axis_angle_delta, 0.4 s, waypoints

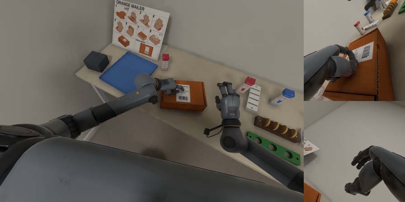R 492 -220 196, 91 9 -41, 40 12 91, 51, tips 17 13 123, 27 81 125, 6 81 125, -13 40 66. L 527 -15 68, 17 -24 -96, -55 78 -30, 0, tips 35 -78 95, 30 -110 120, 6 -40 65, -13 -38 59. Base. Camera 115 14 671, 49 10 -87, 21 -98 0

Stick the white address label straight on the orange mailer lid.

right position: 0.0 0.0 0.0; rotation: 0.28 0.94 -0.17 0.1; gripper: 5.2; thumb: 0.0 0.0 0.0; index: 0.0 0.0 0.0; middle: 0.0 0.0 0.0; ring: 0.0 0.0 0.0
left position: -1.1 -0.2 1.0; rotation: 0.15 0.39 0.91 0.2; thumb: 0.0 0.1 0.0; index: 0.0 0.1 0.0; middle: 0.0 0.0 0.0; ring: 0.0 0.0 0.0
base: 0.0 0.0 0.0
